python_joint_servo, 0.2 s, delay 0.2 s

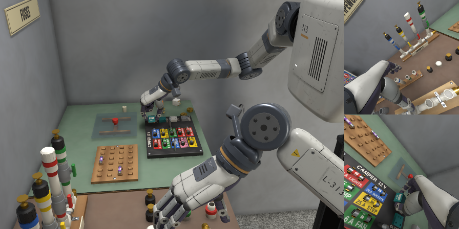R joints 5 48 -13 108 25 -67 23, 512 -389 56, -1 -18 -98, 100 -1 -1, 14, tips 15 26 124, 15 66 125, 7 44 69, -9 41 61, -21 40 56. L joints 16 53 -11 130 41 -89 37, 472 298 203, 0 1 -100, -100 0 0, 96, tips 15 12 123, 21 -106 124, 4 -106 125, -13 -107 122, -28 -104 102. Torso joints 751. Base. Camera 557 707 629, -10 -88 -46, -99 11 0
right.servo_j([0.085, 0.842, -0.232, 1.891, 0.437, -1.173, 0.404])
right.gripper.move(0.014)
right.move_thumb(0.015, 0.026, 0.124)
right.move_index(0.015, 0.066, 0.125)
right.move_middle(0.007, 0.044, 0.069)
right.move_ring(-0.009, 0.041, 0.061)
right.move_little(-0.021, 0.040, 0.056)
left.servo_j([0.275, 0.932, -0.197, 2.276, 0.719, -1.553, 0.651])
left.gripper.move(0.096)
left.move_thumb(0.015, 0.012, 0.123)
left.move_index(0.021, -0.106, 0.124)
left.move_middle(0.004, -0.106, 0.125)
left.move_ring(-0.013, -0.107, 0.122)
left.move_little(-0.028, -0.104, 0.102)
torso.move(0.751)
base.move(0.000, 0.000, 0.000)

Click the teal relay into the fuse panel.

right.servo_j([0.063, 0.851, -0.220, 1.866, 0.442, -1.125, 0.392])
right.gripper.move(0.000)
right.move_thumb(0.015, 0.031, 0.123)
right.move_index(0.016, 0.061, 0.124)
right.move_ring(-0.010, 0.040, 0.061)
